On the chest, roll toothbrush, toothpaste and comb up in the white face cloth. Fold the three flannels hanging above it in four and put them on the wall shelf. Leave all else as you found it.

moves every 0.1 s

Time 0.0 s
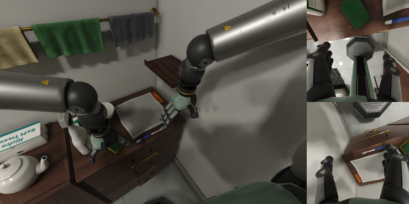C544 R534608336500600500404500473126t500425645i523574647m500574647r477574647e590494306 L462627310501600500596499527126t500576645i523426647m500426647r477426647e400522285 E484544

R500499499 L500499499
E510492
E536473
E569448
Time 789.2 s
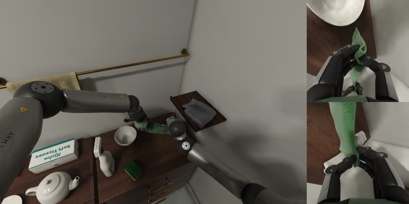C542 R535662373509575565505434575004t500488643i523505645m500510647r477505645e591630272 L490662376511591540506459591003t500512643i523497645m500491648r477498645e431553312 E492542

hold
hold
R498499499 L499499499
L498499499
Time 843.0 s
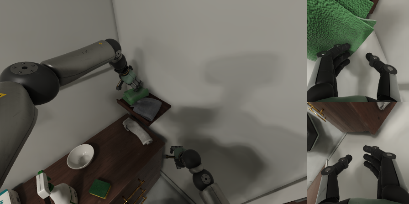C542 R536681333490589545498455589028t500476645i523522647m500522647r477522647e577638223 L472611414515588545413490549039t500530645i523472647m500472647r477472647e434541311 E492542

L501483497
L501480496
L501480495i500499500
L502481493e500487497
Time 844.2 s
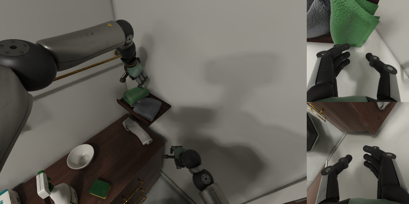C542 R536681333490589545498455589028t500476645i523522647m500522647r477522647e577638223 L482597404507591541418482555039t500530645i523472647m500472647r477472647e439529309 E492542

L508499494498503506500
L504499496499501503500
hold
hold
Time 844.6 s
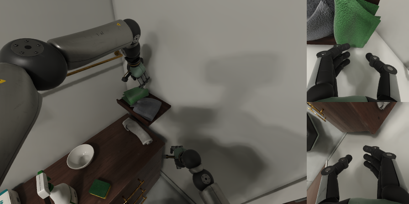C542 R536681333490589545498455589028t500476645i523522647m500522647r477522647e577638223 L484597403504592539420479556039t500530645i523472647m500472647r477472647e445528309 E492542

hold
hold
L500501498499501503500
L500503499498502506500
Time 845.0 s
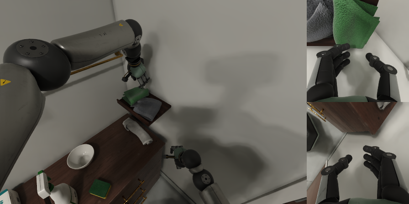C542 R536681333490589545498455589028t500476645i523522647m500522647r477522647e578638223 L484598403502592538421478557039t500530645i523472647m500472647r477472647e448528309 E492542

L502506500498503507500
L502508500498503507500
L501511499498502507500
L500511499499502506500
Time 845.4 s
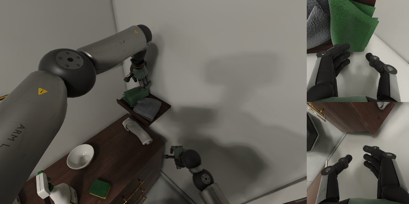C542 R536681332490589545498455589028t500476645i523522647m500522647r477522647e577638223 L484602404494593535426472561039t500530645i523472647m500472647r477472647e460533309 E492542

L500511498500502505500
L500511498500502504500
L499511498499501503500
L500511498499501503500e513511499
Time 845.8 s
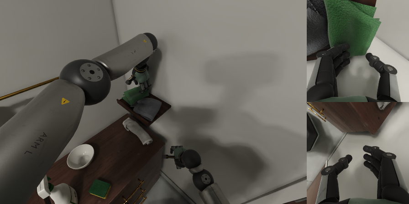C542 R536681333490589545498455589028t500476645i523522647m500522647r477522647e577638223 L485607404490593535429469563039t500530645i523472647m500472647r477472647e467538309 E492542

L500511497500501503500
L499510497
L499508497500500501500
L498506497500500501500
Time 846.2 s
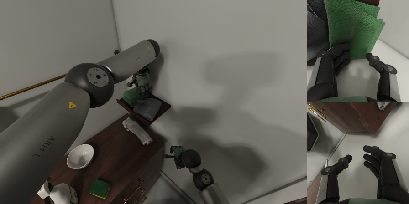C542 R536681333490589545498455589028t500476645i523522647m500522647r477522647e577638223 L485611404487593534431466564039t500530645i523472647m500472647r477472647e469540308 E492542

L499503498
hold
Lr500499500
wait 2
L498498497m500499500
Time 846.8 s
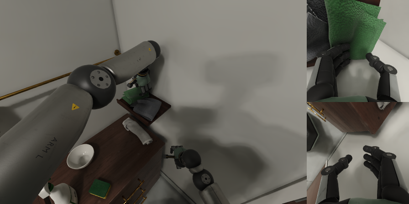C542 R536681333490589545498455589028t500476645i523522647m500522647r477522647e577638223 L485612404487593534431466564039t500530645i523472647m500472647r477472647e470541308 E492542

L498495497501500499500
L497491497502500498500
L497487497502500497500
L497485496502500497500
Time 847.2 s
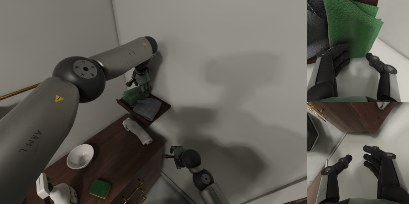C542 R536681333490589545498455589028t500476645i523522647m500522647r477522647e577638223 L485608404489593536430467564040t500530645i523472647m500472647r477472647e463536309 E492542

L497484495503500497500
L497484495503500496500
L498484495503500496500
L499486494503500497500
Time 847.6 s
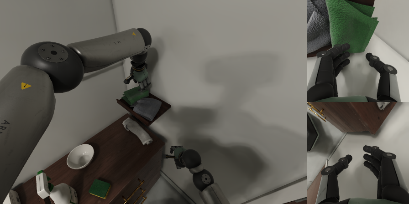C542 R536681333490589545498455589028t500476645i523522647m500522647r477522647e577638223 L484602403493591540429468562040t500530645i523472647m500472647r477472647e453529309 E492542

L500486493504500497500
L501486492504501497500
L501487491503501497500
L502488490503501498500
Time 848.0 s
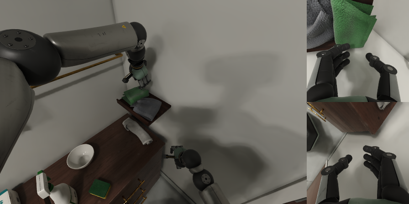C542 R536681333490589545498455589028t500476645i523522647m500522647r477522647e577638223 L485596400498589545428467561040t500530645i523472647m500472647r477472647e444524308 E492542

L503489490503501498500
L504489490504500498500
L503490490504501498500
L502492491503501498500
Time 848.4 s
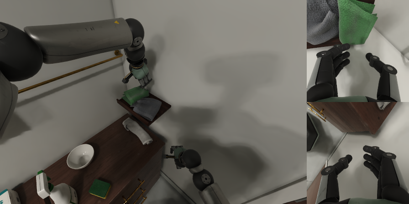C542 R536681333490589545498455589028t500476645i523522647m500522647r477522647e577638223 L487591397500587550427466560040t500530645i523472647m500472647r477472647e437520306 E492542

L502494493
hold
L500499498
hold
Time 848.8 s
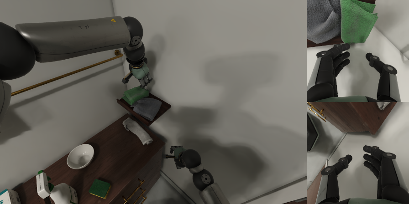C542 R536681333490589545498455589028t500476645i523522647m500522647r477522647e577638223 L488590395501586551427466559040t500530645i523472647m500472647r477472647e436520306 E492542

hold
L495493496501503500500t500498500i500502500m500502500r500502500
L490486494501505500500t500495500i500505500m500505500r500505500
L484478491500508500500t500495500i500505500m500505500
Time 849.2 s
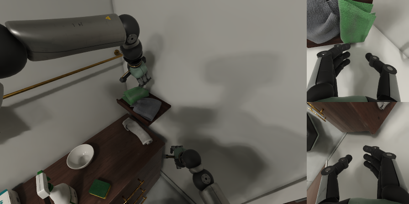C542 R536681333490589545498455589028t500476645i523522647m500522647r477522647e577638223 L486587394503585552430465562037t500528645i523474647m500473647r477474647e432518304 E492542

L480475488500510500500t500498500i500501500m500501500r500501500e473485487
L477473487501512501500t500495498i500503499m500503499r500502499
L475473485501513501500t500499500i500501500m500501500r500501500
L474475484501513502500t500495499i500502500m500503500r500502500
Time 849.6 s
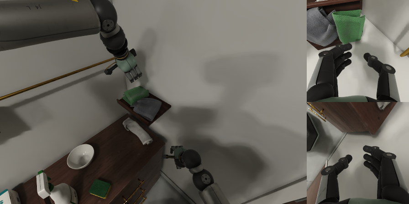C542 R536681333490589545498455589028t500476645i523522647m500522647r477522647e577638223 L476576390511585552442463573029t500524644i523477646m500477646r477476646e418512297 E492542

L474477483501514502500t500493498i500504499m500504499r500504499
L474479482501514503500t500501500i500500501m500501500r500501500
L473480482501513504500t500503501i500499500m500499500
L473481481501513505500
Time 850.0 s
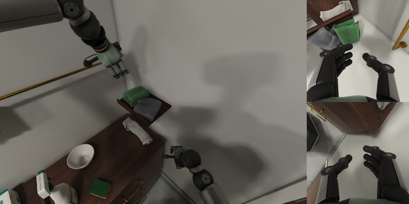C542 R536681333490589545498455589028t500476645i523522647m500522647r477522647e577638223 L465566382518584551460459582025t500522644i523478647m500479646r477478646e405508288 E492542

L473482480502514507500
L473485480502513508500
L474487480501512507500e484492479
L475488480501512507500
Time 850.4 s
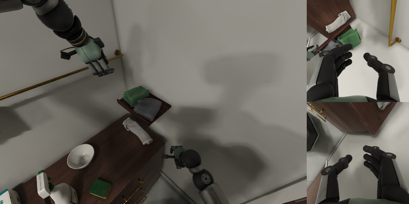C542 R536681333490589545498455589028t500476645i523522647m500522647r477522647e577638224 L453560374519585549482454587028t500524645i523478646m500478646r477478646e395505279 E492542

L477490480502511508500
L482494484502509507500
L487496488501506505500
L494497493500503503500
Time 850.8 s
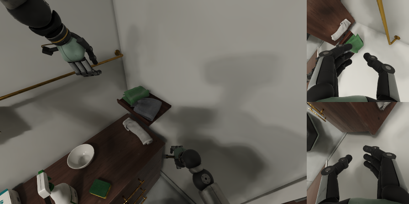C542 R536681333490589545498455589028t500476645i523522647m500522647r477522647e578638224 L444557368518585549499450587028t500524645i523477646m500478646r477478646e389504271 E492542

L499499498500501501500
L501499500
L501499499
hold
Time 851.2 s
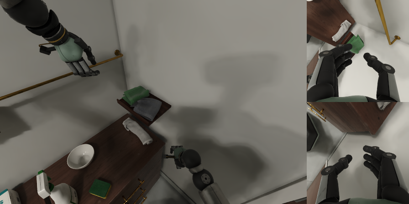C542 R536681333490589545498455589028t500476645i523522647m500522647r477522647e577638224 L444557367518585549500450587028t500524645i523477646m500478646r477478646e389504271 E492542

hold
hold
L502498498
hold
hold
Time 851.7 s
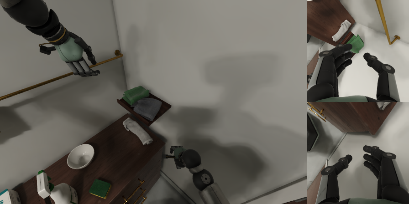C542 R536681333490589545498455589028t500476645i523522647m500522647r477522647e577638224 L444556367518585549500450587028t500524645i523477646m500478646r477478646e389504271 E492542

hold
B500500502
B500500510
B500500521
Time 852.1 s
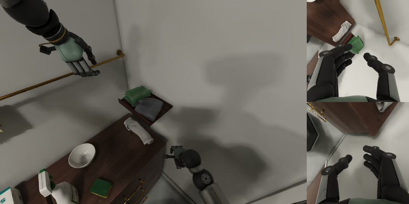C542 R536681333490589545498455589028t500476645i523522647m500522647r477522647e577638223 L444556367518585549500450587028t500524645i523477646m500478646r477478646e389504272 E492542

B500500532
B500500542
B500500551
B500500560
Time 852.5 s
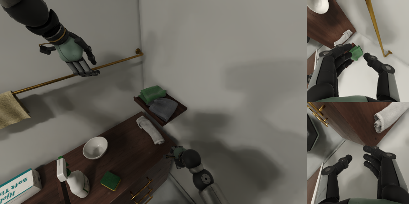C542 R536681333490589545498455589028t500476645i523522647m500522647r477522647e577638223 L444556367518585549500450587028t500524645i523477646m500478646r477478646e389504271 E492542

B500500566
B500500571
B500500575
B500500577
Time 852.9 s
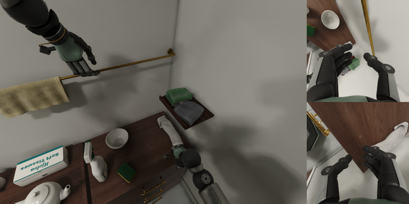C542 R536681333490589545498455589028t500476645i523522647m500522647r477522647e578638221 L444556367518585549500450587028t500524645i523477646m500478646r477478646e391504274 E492542

B500500579
B500500576
B500500574
B500500569
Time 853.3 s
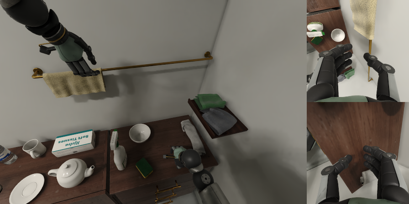C542 R536681333490589545498455589028t500476645i523522647m500522647r477522647e578638222 L444556367518585549500450587028t500524645i523477646m500478646r477478646e391504274 E492542

B500500564
B500500557
B500500549
B500500539
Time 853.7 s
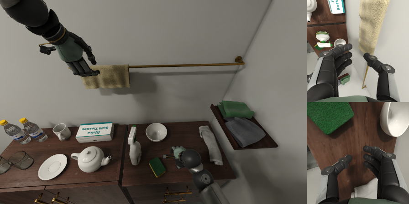C542 R536681333490589545498455589028t500476645i523522647m500522647r477522647e578638223 L444556367518585549500450587028t500524645i523477646m500478646r477478646e390504273 E492542

B500500529
B500500518
B500500507
hold
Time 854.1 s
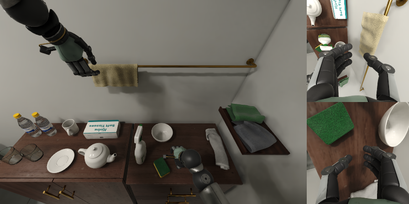C542 R536681333490589545498455589028t500476645i523522647m500522647r477522647e578638224 L444556367518585549500450587028t500524645i523477646m500478646r477478646e389504271 E492542

hold
R498494503t500499500i500502500m500502500r500501500 L500499500
R495487507 L499499500
R493480511501500501500 L498499501
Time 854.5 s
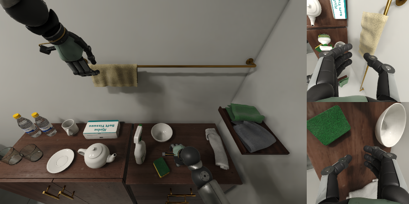C542 R535677335490589545498455589030t500476645i523523647m500523647r477523647e577638226 L443556368518585549500450587028t500524645i523477646m500478646r477478646e389504271 E492542

R491476513r500501500 L498499502
R490473514501500501500 L498499503501500501500
R490472515502500501500 L498500504
R489473514502499501500 L498499504
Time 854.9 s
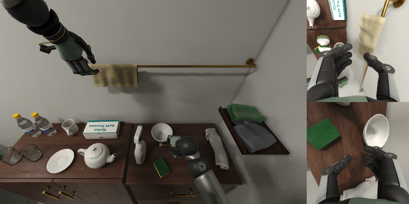C542 R531667341489588547498453588031t500475645i523524647m500524647r477523647e573640234 L442556369517585550500450586028t500524645i523477646m500478646r477478646e390504272 E492542

R489474514502499501500 L497499504501499500500
R489473514502499502500 L497500505501499501500
R489473514503499502500 L496500505501500501500
R488474514503499501500 L496499506501500501500
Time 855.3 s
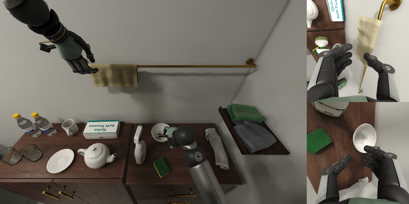C542 R525654349486585550498449586031t500475645i523524647m500524647r477524647e567641243 L440557372516585551500448586028t500524645i523477646m500478646r477478646e390504272 E492542

R489474514503499501500 L496499506
R489473514504499502500 L497499506501500501500
R489472513504499502500 L496499507
R488473513504499502500 L496499507501500501500
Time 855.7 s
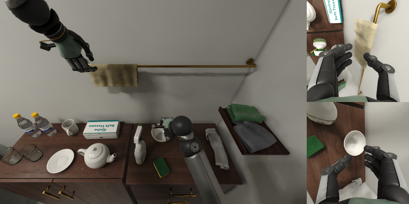C542 R520642355483582554498445583031t500475645i523524647m500524647r477524647e564641252 L438557376515584552501448585028t500524645i523477646m500478646r477478646e391505274 E492542

R487473513504498502500 L496500506501499501500
R487473513505498502500 L496500506
R488474513505498502500 L497500507501500501500
R488474512507498503500 L497500507502500501500
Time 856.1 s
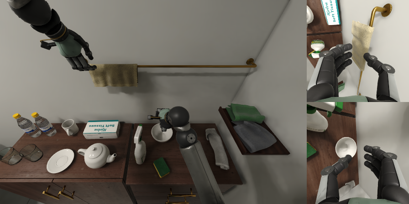C542 R514630362479578559497439579031t500475645i523524647m500524647r477524647e559639260 L436557380513584553501446584028t500524645i523477646m500478646r477478646e392505275 E492542

R488474512509497503500 L497500507
R488474512511496503500 L497500507
R487474512512496503500 L497500507501500501500
R486474512513496503500 L497500507
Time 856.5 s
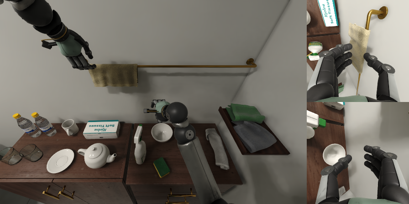C542 R508619368472566570496426568031t500475645i523524647m500524647r477524647e557638264 L434558383513583554501445584028t500524645i523477646m500478646r477478646e393506277 E492542

R487475512513495503500 L498500507501499501500
R487475512513495504500 L499501507
R486475511513495504500 L498501507
R486475510512496503500 L498501507501500500500
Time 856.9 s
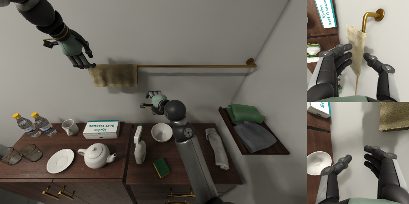C542 R502609373465552578496416554031t500475645i523524647m500524647r477524647e554638266 L433558387512583555501445583028t500524645i523477646m500478646r477478646e395506279 E492542

R486474510510496502500 L499501507
R486473511508497502500 L500501508
R485473511506498502500 L500501508500500501500
R486472510 L500502507
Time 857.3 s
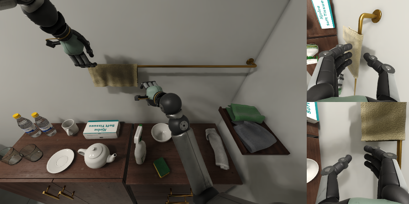C542 R494596379459540582496409542031t500475645i523524647m500524647r477524647e551635272 L432559391511583555501445583028t500524645i523477646m500478646r477478646e397507281 E492542

R486472508500501500500 L501504507
R485470506497503499500 L501505506
R485470506495505498500 L501505505
R485470505494506498500 L501506504501500500500
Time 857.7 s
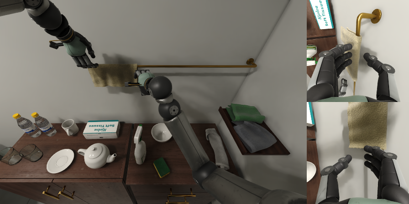C542 R487584382465545582496412547031t500475645i523524647m500524647r477524647e553626290 L432562394511583555501444583028t500524645i523477646m500478646r477478646e398508283 E492542

R485471504494506498500 L502506503
R485470503493507497500 L501506501
R484469504492508497500 L501505501
R484469506491508497500 L501504501
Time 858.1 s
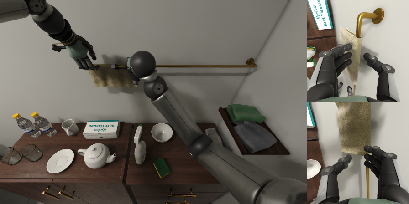C542 R481571385477556580499418557031t500475645i523524647m500524647r477524647e548608308 L432565396511582556501444583028t500524645i523477646m500478646r477478646e398510284 E492542

R486472508491508497500 L501504501
R490483514493506498500 L501504501e505500504
R495493519496504499500 L502503500
R500503518 L503501500
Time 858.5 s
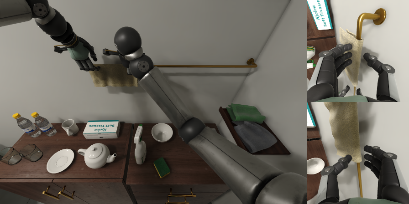C542 R477565392486564576501424564031t500475645i523524647m500524647r477524647e540594316 L432567396511582556501444583028t500524645i523477646m500478646r477478646e399510285 E492542

R502508513500500500500 L503501500
R502506506
hold
R501499498
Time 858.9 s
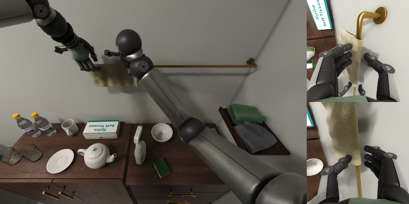C542 R477568394485564576501424564031t500475645i523524647m500524647r477524647e539594315 L432567397511582556501444583028t500524645i523477646m500478646r477478646e399510285 E492542

hold
hold
hold
R503499499
hold
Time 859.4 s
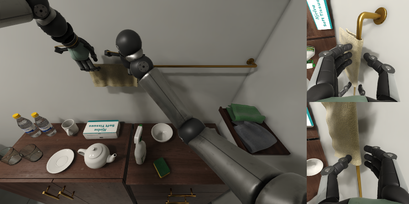C542 R477568394485564576501423564031t500475645i523524647m500524647r477524647e539594315 L432567397511582556501444583028t500524645i523477646m500478646r477478646e399510285 E492542

hold
L501499498
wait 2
R502501500 L502500500
R502502501 L502502501
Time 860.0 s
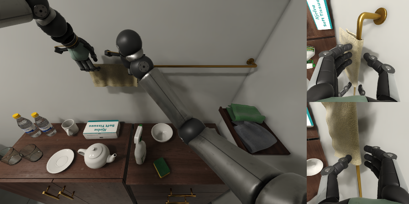C542 R477568394485564576501423564031t500475645i523524647m500524647r477524647e539595315 L432568397511582556501444583028t500524645i523477646m500478646r477478646e399510285 E492542

R502504503 L502504501
R502505504 L501505502
R502505504 L501506503
R502505504 L501506502
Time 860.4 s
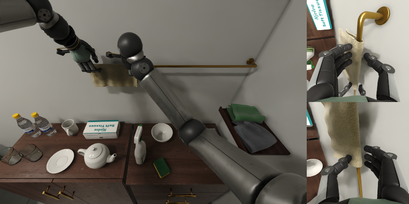C542 R477570396485564576501424564031t500475645i523524647m500524647r477524647e540595315 L432570398511582555501444583028t500524645i523477646m500478646r477478646e400512286 E492542

R501504503 L501504501
R501502502 L501502501
L502501500
R502499499
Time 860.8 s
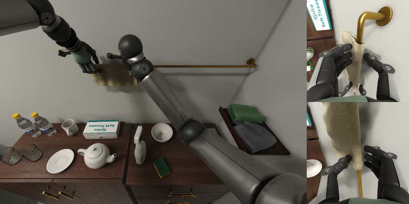C542 R477572398485564576501423564031t500475645i523524647m500524647r477524647e540596314 L432572399511582556501444583028t500524645i523477646m500478646r477478646e400513287 E492542

hold
hold
hold
hold
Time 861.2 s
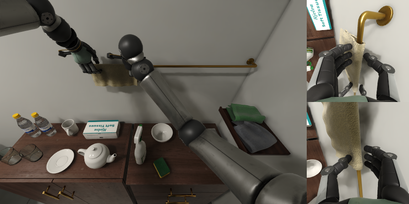C542 R477572398485564576501423564031t500475645i523524647m500524647r477524647e540596314 L432572399511582556501444583028t500524645i523477646m500478646r477478646e400513287 E492542

Rt500504500i500496500m500496500r500496500 Lt500497500i500503500m500503500r500503500
Rt500506500i500495500m500495500r500494500 Lt500495500i500504500m500504500r500504500
Ri500495500m500495500 Li500504500
Rt500506500i500495500m500495500r500494500 Lt500495500i500504500m500504500r500504500
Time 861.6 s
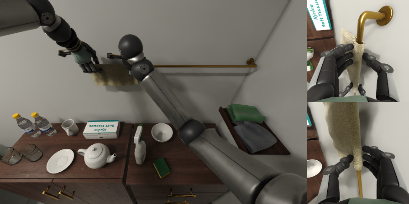C542 R477572398485564576501423564021t500480645i523519647m500519647r477518647e540596314 L432572399511582556501444583021t500520645i523481646m500481646r477481646e400513287 E492542

Rt500506500i500495500m500495500r500494500 Lt500495500i500504500m500504500r500504500
Rt500506500i500495500m500495500r500494500 Lt500495500i500504500m500504500r500504500
Rt500507500i500495500m500494500r500494500 Lt500495500i500504500m500504500r500504500
Rt500502499i500494500m500494500r500494500 Lt500497499i500504500m500504500r500504500
